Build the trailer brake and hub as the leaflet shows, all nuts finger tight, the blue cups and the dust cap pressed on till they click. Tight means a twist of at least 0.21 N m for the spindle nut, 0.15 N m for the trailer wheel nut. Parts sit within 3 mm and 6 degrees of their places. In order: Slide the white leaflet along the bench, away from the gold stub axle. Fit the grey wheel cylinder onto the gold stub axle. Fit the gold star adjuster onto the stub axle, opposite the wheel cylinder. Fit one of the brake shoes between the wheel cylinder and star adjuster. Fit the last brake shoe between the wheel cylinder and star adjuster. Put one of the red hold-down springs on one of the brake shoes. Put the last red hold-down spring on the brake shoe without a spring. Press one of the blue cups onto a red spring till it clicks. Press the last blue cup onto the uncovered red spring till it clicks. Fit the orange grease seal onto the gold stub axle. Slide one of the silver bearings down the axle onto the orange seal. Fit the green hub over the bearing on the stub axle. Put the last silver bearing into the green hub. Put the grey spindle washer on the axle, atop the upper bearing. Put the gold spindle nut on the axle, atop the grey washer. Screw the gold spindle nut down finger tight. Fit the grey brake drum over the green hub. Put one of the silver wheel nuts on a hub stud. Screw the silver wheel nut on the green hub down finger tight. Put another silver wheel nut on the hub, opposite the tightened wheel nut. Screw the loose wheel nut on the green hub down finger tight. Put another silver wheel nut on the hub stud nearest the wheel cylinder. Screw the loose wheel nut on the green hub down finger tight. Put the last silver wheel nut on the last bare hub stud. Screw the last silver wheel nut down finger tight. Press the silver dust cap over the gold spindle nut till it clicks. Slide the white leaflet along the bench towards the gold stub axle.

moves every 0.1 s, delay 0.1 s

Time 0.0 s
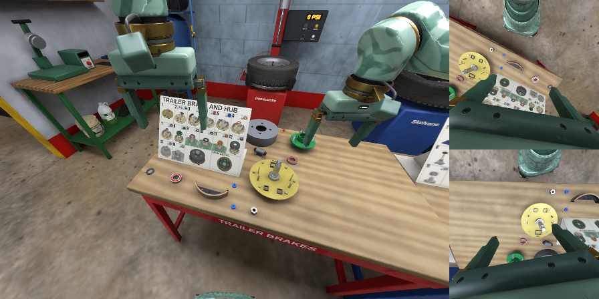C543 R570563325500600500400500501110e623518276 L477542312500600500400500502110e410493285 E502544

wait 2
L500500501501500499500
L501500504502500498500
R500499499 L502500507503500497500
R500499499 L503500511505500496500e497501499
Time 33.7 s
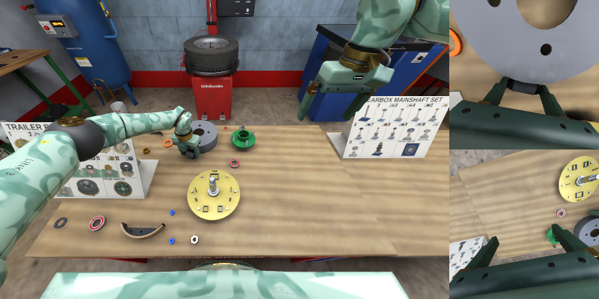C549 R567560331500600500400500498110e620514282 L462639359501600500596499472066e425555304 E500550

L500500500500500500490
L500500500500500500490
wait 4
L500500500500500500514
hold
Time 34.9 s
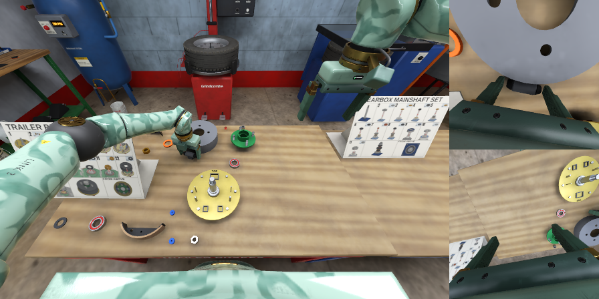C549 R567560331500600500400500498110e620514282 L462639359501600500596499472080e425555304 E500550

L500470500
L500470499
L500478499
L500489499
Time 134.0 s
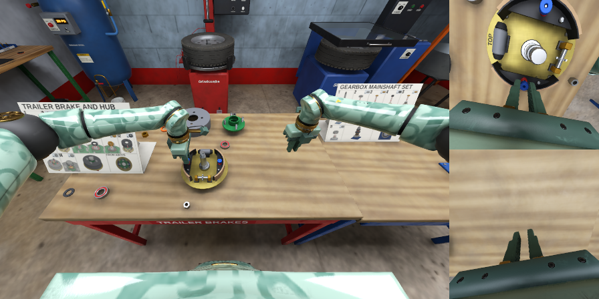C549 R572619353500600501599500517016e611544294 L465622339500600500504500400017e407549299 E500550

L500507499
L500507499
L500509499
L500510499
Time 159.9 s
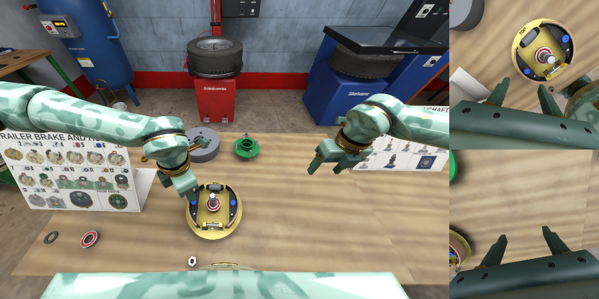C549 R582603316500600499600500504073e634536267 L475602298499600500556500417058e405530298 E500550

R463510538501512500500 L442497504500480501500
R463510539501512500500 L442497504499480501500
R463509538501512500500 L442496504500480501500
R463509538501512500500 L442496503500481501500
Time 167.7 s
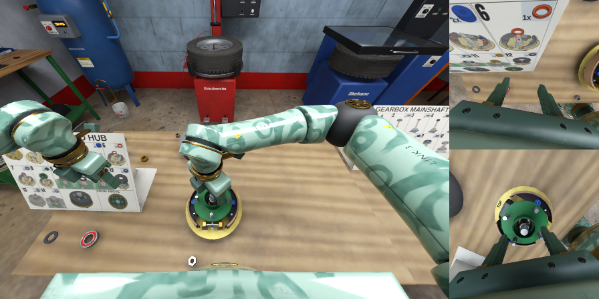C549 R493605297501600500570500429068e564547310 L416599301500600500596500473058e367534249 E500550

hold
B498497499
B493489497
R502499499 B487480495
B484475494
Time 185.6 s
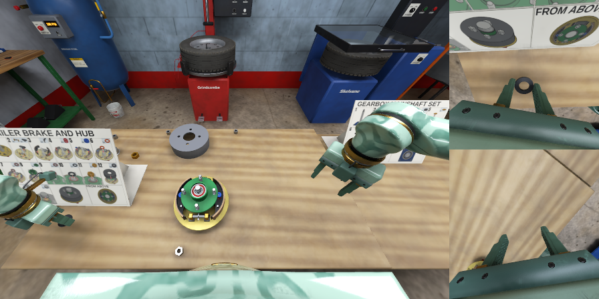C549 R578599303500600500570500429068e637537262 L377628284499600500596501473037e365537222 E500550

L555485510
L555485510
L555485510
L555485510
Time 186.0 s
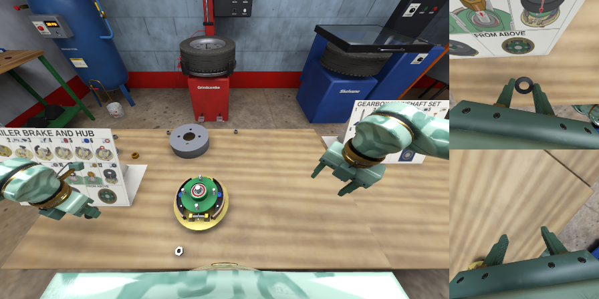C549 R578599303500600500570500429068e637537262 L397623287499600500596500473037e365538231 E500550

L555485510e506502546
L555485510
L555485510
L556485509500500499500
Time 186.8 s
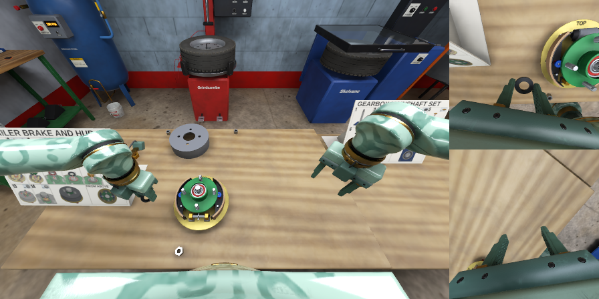C549 R578599303500600500570500429068e637537262 L446609297499600500596500473037e379541275 E500550

L555484509
L555485509e549495539
L552489509
L539503507
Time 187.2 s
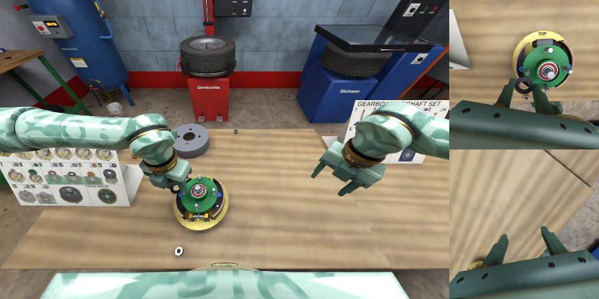C549 R578599303500600500570500429068e637537262 L469603301499600499596501473037e398540294 E500550

L524516504501500499500
L510515502
hold
hold
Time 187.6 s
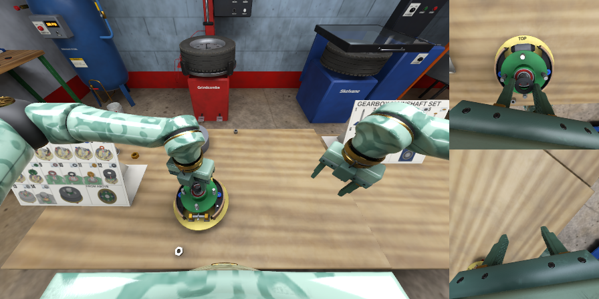C549 R578599303500600500570500429068e637537262 L481606303500600500596500473037e410543301 E500550

hold
L499502500499500501500
L499504500
L499507500
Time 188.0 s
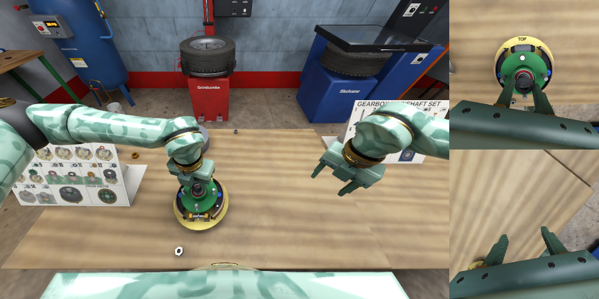C549 R578599303500600500570500429068e637537262 L481607303500600500596500473037e410543301 E500550

L499509500
L499510499
L500511499
L500507500
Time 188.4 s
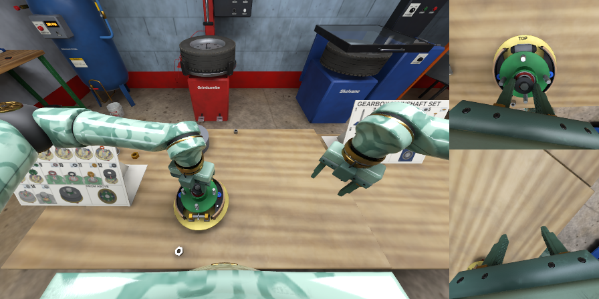C549 R578599303500600500570500429068e637537262 L481610303499600499596501473037e410545301 E500550

L500502500
hold
hold
L500500499499500500510
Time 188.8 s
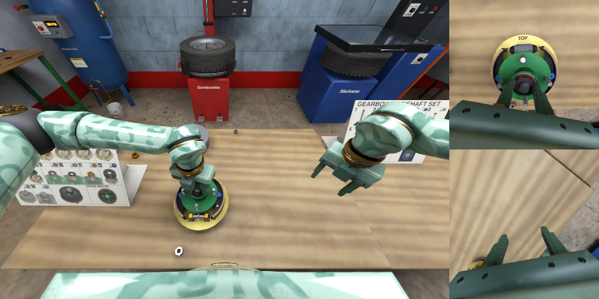C549 R578599303500600500570500429068e637537262 L481612303499600499596501473037e410546300 E500550

L500500499499500500509
hold
hold
L500495500
L500487500
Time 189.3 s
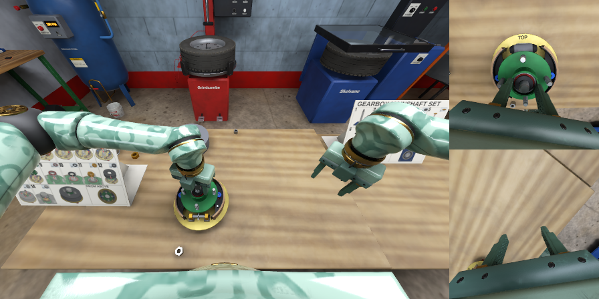C549 R578599303500600500570500429068e637537262 L481612303499600498596500473046e410546300 E500550

L500482500
L500483500
L500487500
hold
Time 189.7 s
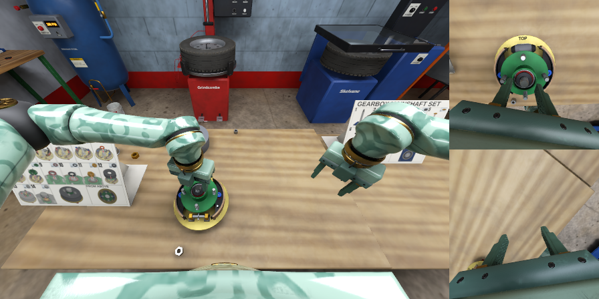C549 R578599303500600500570500429068e637537262 L481606303499600499596500473046e410543301 E500550

hold
hold
B499502497
B498510487
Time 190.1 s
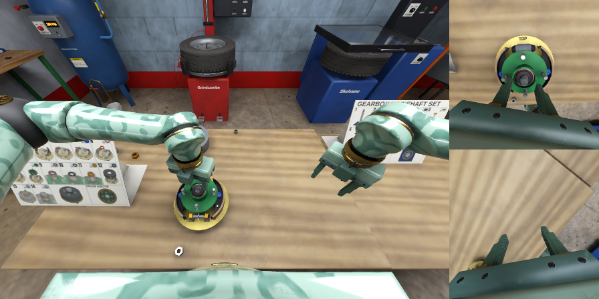C549 R578599303500600500570500429068e637537262 L481605303499600498596500473046e410542301 E500550

B498522474
B497533461
B496541450
B496547442
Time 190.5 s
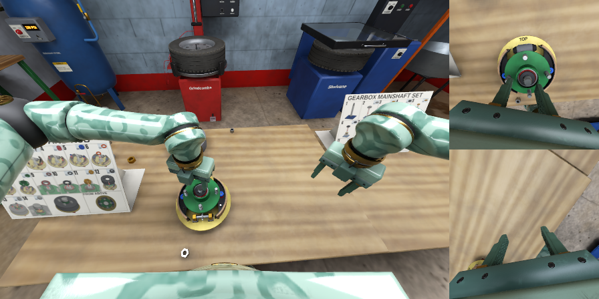C549 R578599303499600500570500429068e638537264 L481605303499600498596500473046e410542299 E500550

B496551438
B496552437
B496550440
B496544446
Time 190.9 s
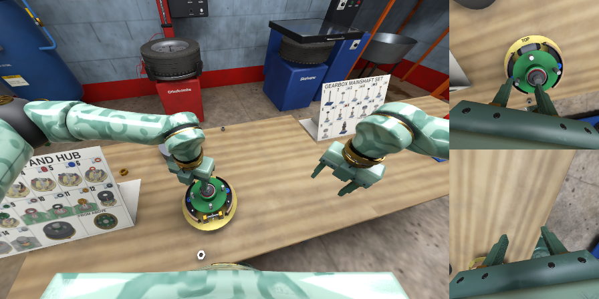C549 R578599303499600500570500429068e637537262 L481605303499600498596500473046e410542301 E500550

B496536456
B497526469
B498515483
B498507491
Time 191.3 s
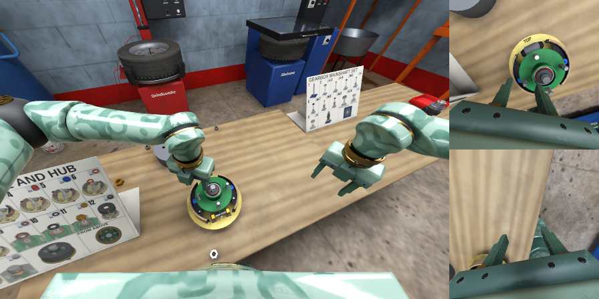C549 R578599303500600500570500429068e638537263 L481605304499600498596500473046e411542301 E500550

B495509487
B491517476
B486525464
B482533454
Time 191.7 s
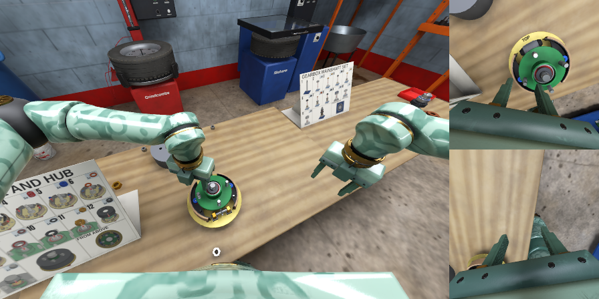C549 R577599303499600500570500429068e637537264 L481605303499600498596500473046e409542300 E500550

B480539446
B479542441
B478543439
B478542441
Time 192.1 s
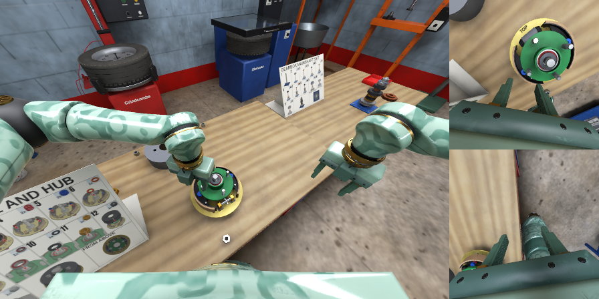C549 R578599303499600500570500429068e638537266 L481605303499600498596500473046e410542300 E500550

B480538447
B483532455
B487525464
B491517476
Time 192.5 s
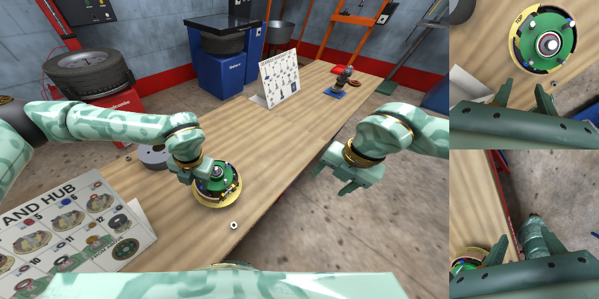C549 R578599303500600500570500429068e638537264 L481605304499600498596500473046e410542301 E500550

hold
hold
hold
hold
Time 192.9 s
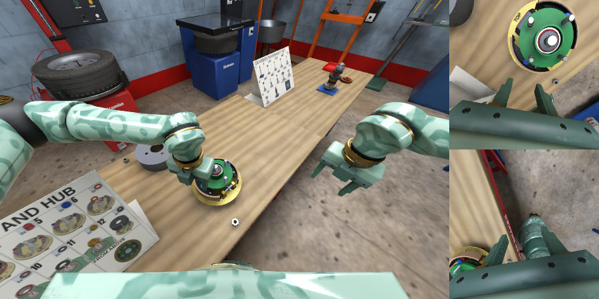C549 R578599303500600500570500429068e637537261 L481605303499600498596500473046e410542301 E500550

hold
L485491500500507498500
L470482501499515496500
L459476501499521495500
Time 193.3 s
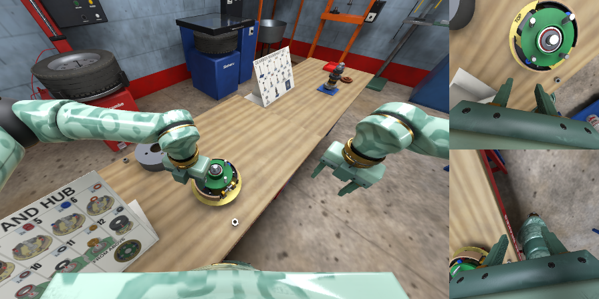C549 R578599303499600500570500429068e636537261 L477602304501600498594499467046e407541299 E500550

L455473500499523494500
L454472501500523494500
L454472501500523494500
L454472501500524494500
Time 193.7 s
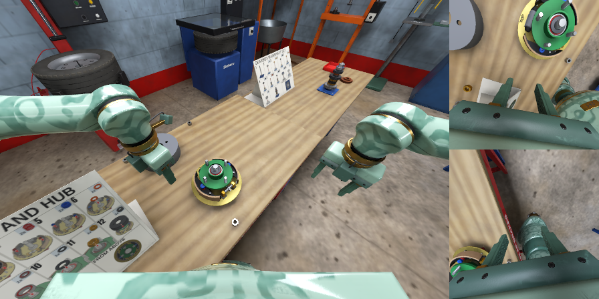C549 R578599303499600500570500429068e637537262 L461593304508600497581492441046e387533285 E500550

L454472501501524494500
L453472501502524494500
L453473501502524493500
L453474501502524493500
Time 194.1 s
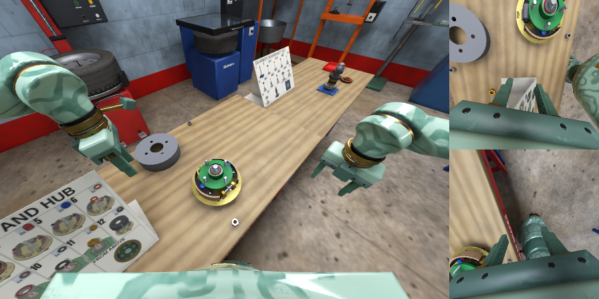C549 R578599303499600500570500429068e637537262 L439580304517598495550487415046e374529265 E500550

L452477501503524493500
L449485501503525493500
L448496501504525493500
L452511501504523493500
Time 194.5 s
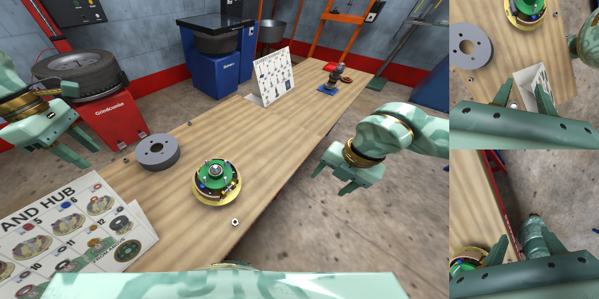C549 R578599303499600500570500429068e637537262 L419572304526596492515488402046e367530249 E500550

L459525500504520494500
L471539500503514496500
L481549500502509498500
L485553500502507499500
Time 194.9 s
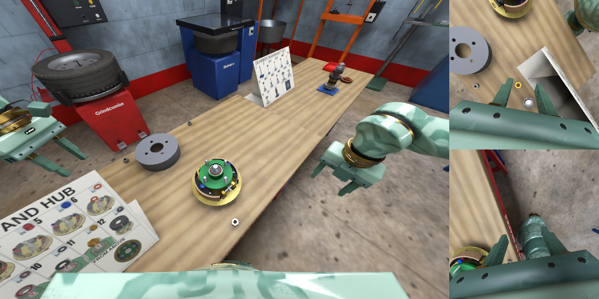C549 R578599303500600500570500429068e637537262 L404584305533594490489493401046e366534241 E500550

L485553499502507498500
L485552499502506498500
L486553499502506498500
L487553500503506498500
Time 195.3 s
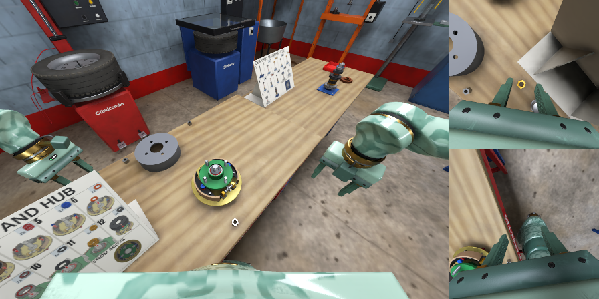C549 R578599303500600500570500429068e637537262 L398606305535593489479496402046e366537241 E500550

L488552500502506499500
L491546499502504500500e503506516
L495537499501502500500e504504515
L498521500
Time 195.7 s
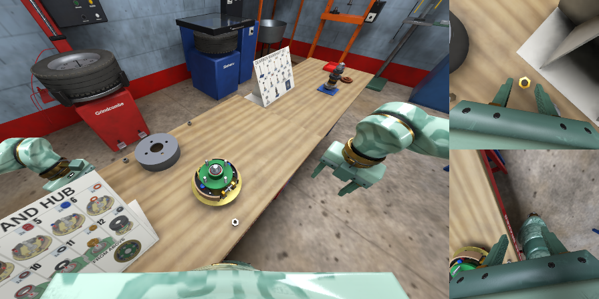C549 R578599303500600500570500429068e637537262 L394625304536593489472499404046e367540247 E500550

hold
hold
hold
L502510496501496500500
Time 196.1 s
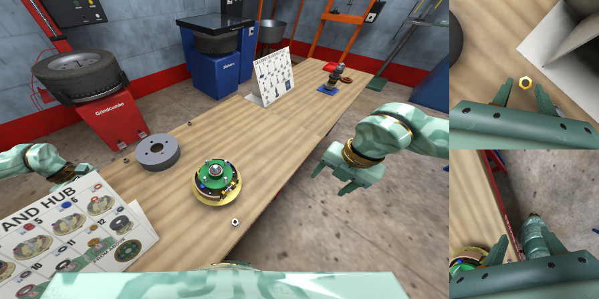C549 R578599303500600500570500429068e637537262 L393631305536593489472499404046e368542249 E500550

L504520493501494500500
L504523494501495500500
L502520498
L500513500
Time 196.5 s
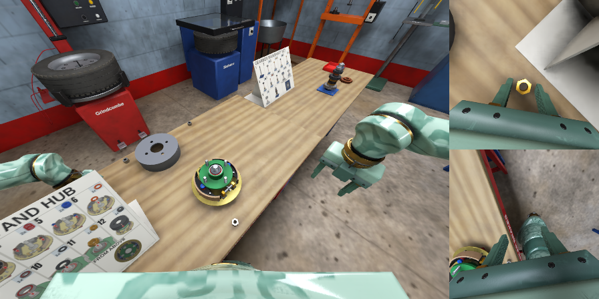C549 R578599303500600500570500429068e637537262 L395639303536593492478500402046e368543249 E500550

hold
hold
L500499499500500500460
L500499499500500500460
L500499500500500500460
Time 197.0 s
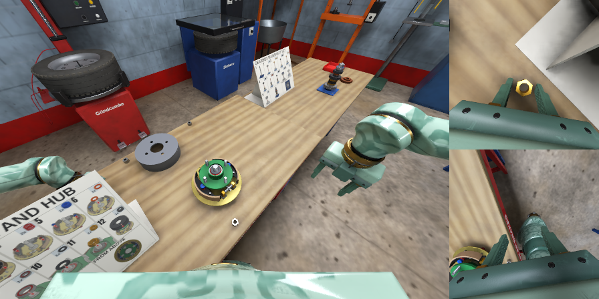C549 R578599303500600500570500429068e637537262 L394641303536593492478501402046e368544251 E500550

L500500500500500500490
L500500500500500500490
L500499499500500500490
hold
hold
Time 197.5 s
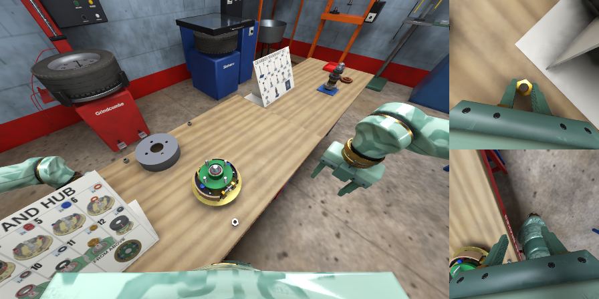C549 R578599303500600500570500429068e637537262 L394641303536593492478500402029e368544251 E500550

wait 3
L500481500
L500462501
L500449500
L501445500
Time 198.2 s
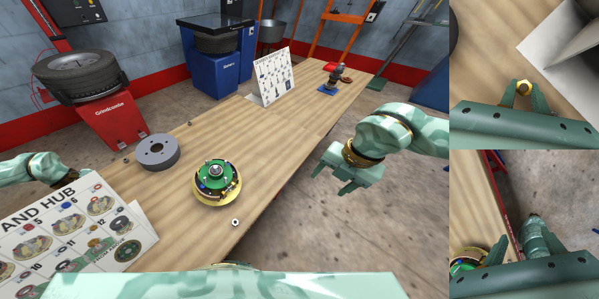C549 R578599303500600500570500429068e637537261 L394633303536593493478501402029e367542247 E500550

L503443501499498500500
L506443502498495501500
L512444502496491503500
L517445503495487504500
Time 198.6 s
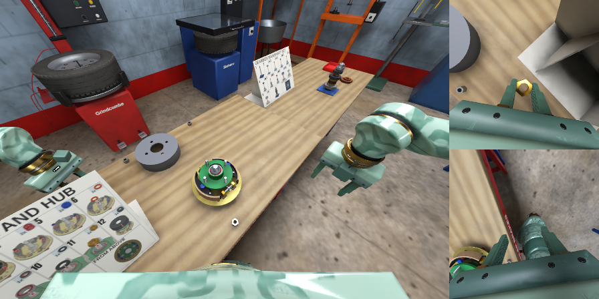C549 R578599303500600500570500429068e637537262 L395613303536593493480500402029e365538238 E500550

L520446504495484505500
L521447505495482505500
L521447505495482505500
L523449505495481506500
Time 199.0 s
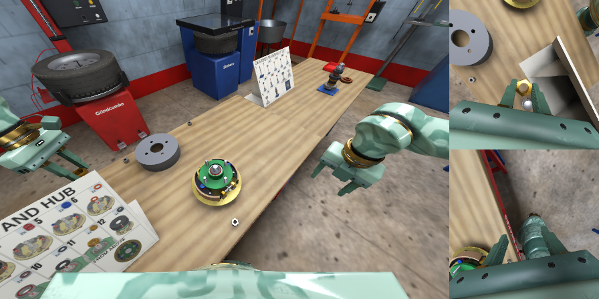C549 R578599303500600500570500429068e637537262 L402590304531595494500493400029e365536238 E500550

Re500500501 L531461506494473508500e505486524
L541476507494465510500
L547492509495460511500
L550506510495457511500
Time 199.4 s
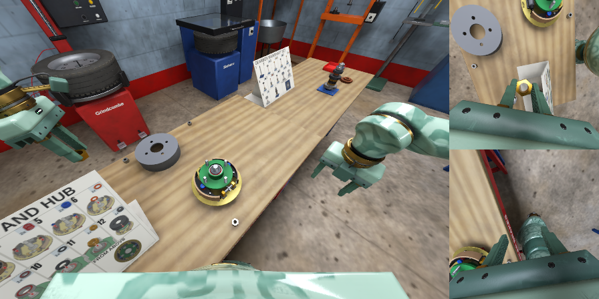C549 R578599303500600500570500429068e637536262 L416571307521598496543487410029e367530249 E500550

L550515510497455511500
L551518510499454511500
L551519509501454510500
L551519509503454510500
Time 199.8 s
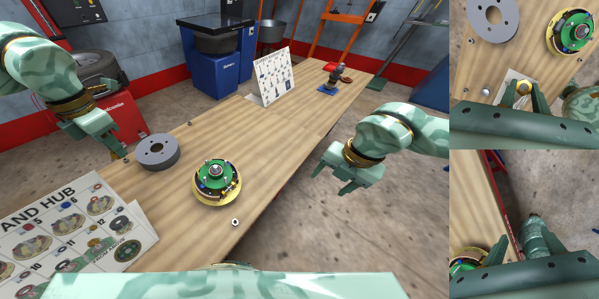C549 R578599303500600500570500429068e637536262 L436575312505600499589495456029e376527269 E500550

L551519509505454509500
L551520509507455509500
L551520509508455509500
L551519509510455509500
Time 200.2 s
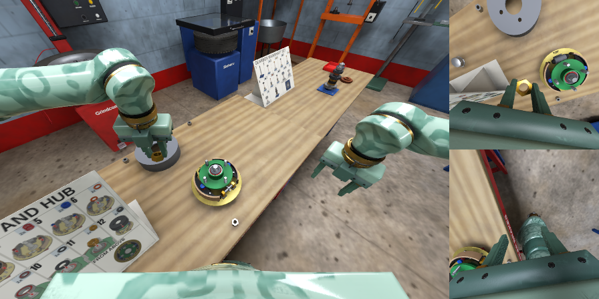C549 R578599303500600500570500429068e637536262 L458584316489599502597510521029e395529291 E500550

L551519509512455508500
L551519509514456507500
L551519509516456507500e569508517
L547520508516459506500e567503510
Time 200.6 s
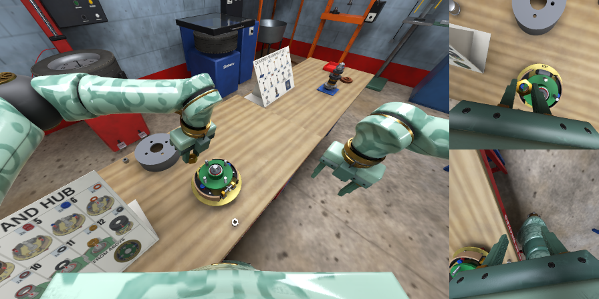C549 R578599303500600500570500429068e637536262 L479592320473596506562512578029e422535306 E500550

L533525506512472504500e547507504
L516529503507486502500e526515501
L504521501
hold
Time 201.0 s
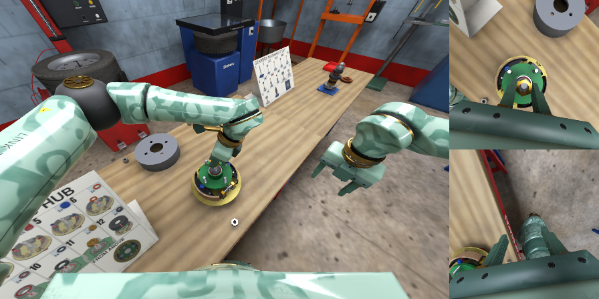C549 R578599303500600500570500429068e636537262 L493600323463593508525502597029e443538309 E500550

L500501500500500499500
hold
hold
L499501500
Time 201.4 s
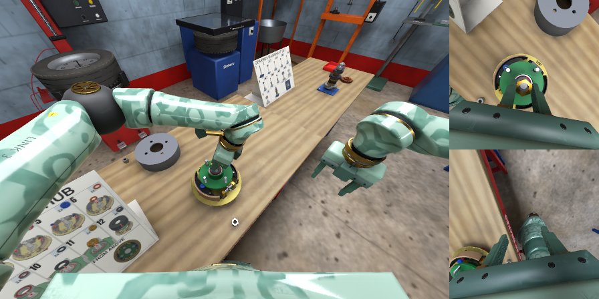C549 R578599303500600500570500429068e637536262 L494604323464593509522500597029e443539309 E500550

L499503501499500499500
L499506500
L499509500
L499510500
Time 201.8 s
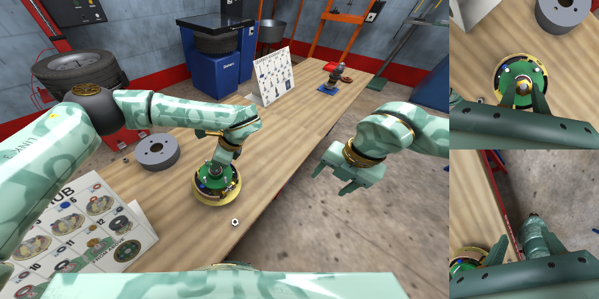C549 R578599303500600500570500429068e637536261 L494605323464593508522501597029e443541308 E500550

L500510499
L500507499
hold
hold
